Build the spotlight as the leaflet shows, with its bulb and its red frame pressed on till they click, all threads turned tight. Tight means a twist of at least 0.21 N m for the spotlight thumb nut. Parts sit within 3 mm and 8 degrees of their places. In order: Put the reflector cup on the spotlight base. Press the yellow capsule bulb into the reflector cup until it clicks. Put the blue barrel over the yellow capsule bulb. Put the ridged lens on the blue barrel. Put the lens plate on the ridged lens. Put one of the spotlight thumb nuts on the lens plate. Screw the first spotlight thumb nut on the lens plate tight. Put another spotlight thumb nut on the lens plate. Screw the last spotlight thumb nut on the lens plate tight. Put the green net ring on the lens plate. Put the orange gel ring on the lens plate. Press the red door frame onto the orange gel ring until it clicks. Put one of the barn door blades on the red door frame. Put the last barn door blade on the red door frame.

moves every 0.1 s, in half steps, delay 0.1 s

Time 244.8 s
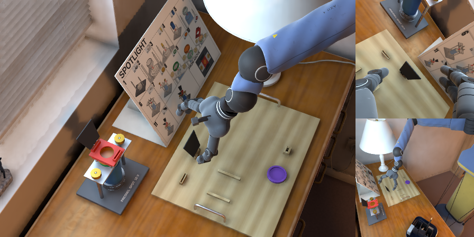C555 R507837480460590517462466586124t500425677i515571678m485572678e637714504

R472494510499428440500t500507500i500488500m500489500e349476483
R476496508493432448500t500507500i500488500m500489500e356484475
R480498506491444458500t500508500i500488500m500489500
R487504501492464471500t500508500i500488500m500489500
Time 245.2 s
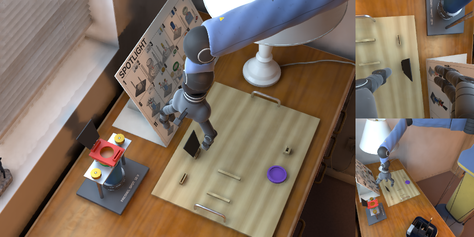C555 R502838483491600503416491554103t500433677i515557678m485559678e610709501

R494506498495482485500t500509500i500488500m500488500
R499502497499494494500t500509500i500488500m500488500
R501498498501498498500t500510500i500488500m500488500
Rt500509500i500488500m500488500
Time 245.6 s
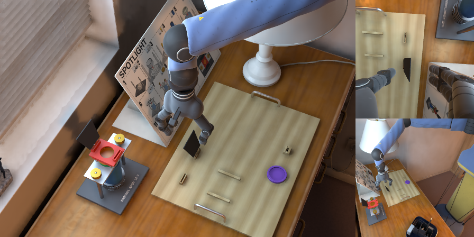C555 R501839483501600499410501543079t500443677i515543678m485546678e599709498

Rt500511500i500488500m500488500
Rt500512500i500488500m500488500
Rt500512500i500488500m500487500
Rt500512500i500489500m500487500
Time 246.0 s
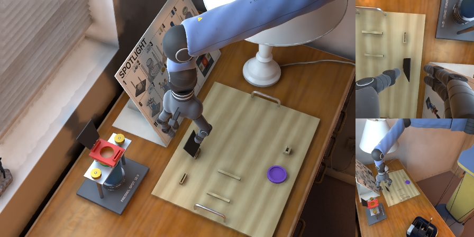C555 R500839483501600500410501543055t500454677i515531678m485534678e598709498

Rt500512500i500495500m500494500
Rt500513500i500496500m500494500
Rt500513500
R506504494t500501499m500497499
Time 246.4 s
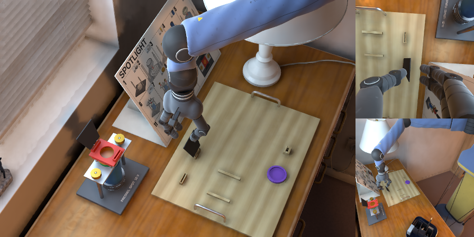C555 R500839483501600500410501543028t500471677i515521678m485522678e598709498

R512512493t500503499i500495499m500495499
R517520492t500501500i500499500m500499500
R518524490t500507499i500498499m500497499
R518526490t500509498i500496499m500496499
